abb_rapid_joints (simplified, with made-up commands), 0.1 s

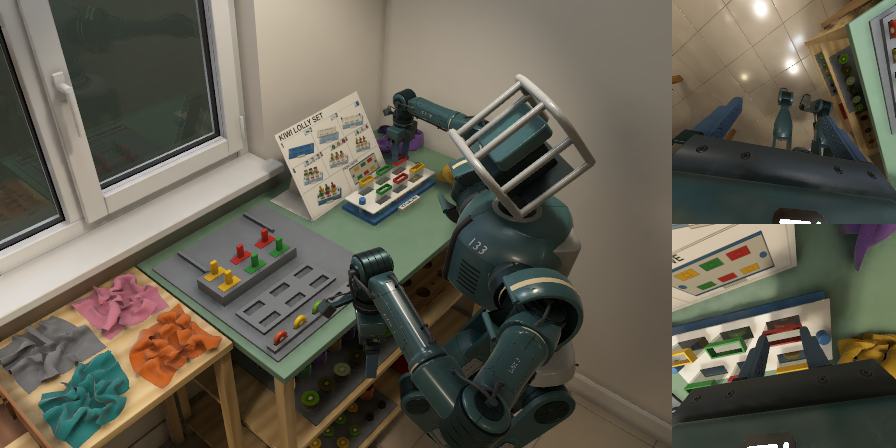R joints 100 113 -95 64 -95 92 -2, 131 -763 108, 0 0 -100, -73 -68 0, 44. L joints 105 54 -81 120 109 -103 69, 362 206 249, 0 0 -100, 0 -100 0, 110. Torso joints 372. Base. Camera 485 976 1136, -6 -80 -60, -100 7 0
T_ROB_R: MoveAbsJ [100.2,112.9,-95.2,63.5,-95.4,91.7,-2.0], v10, fine, tool0;
T_ROB_R: g_MoveTo 43.6;
T_ROB_L: MoveAbsJ [105.0,54.3,-81.2,120.1,108.6,-103.4,68.8], v10, fine, tool0;
T_ROB_L: g_MoveTo 110.0;
Set_torso [372.4];
Set_base [0.0,0.0,0.0];

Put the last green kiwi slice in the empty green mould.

T_ROB_R: MoveAbsJ [99.8,113.0,-94.0,64.0,-95.6,92.5,-1.7], v50, fine, tool0;
T_ROB_R: g_MoveTo 48.6;
Set_base [0.1,0.1,0.0];
